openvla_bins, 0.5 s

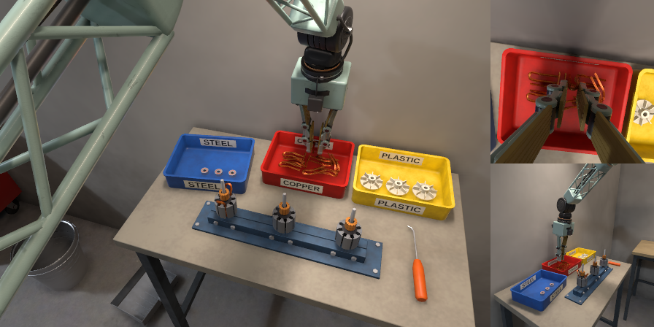R 190 -53 935, 10 63 77, 94 19 -28, 17. Base. Camera 701, -6 -72 -69

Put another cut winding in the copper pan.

128 131 132 128 128 128 0 128 128 128
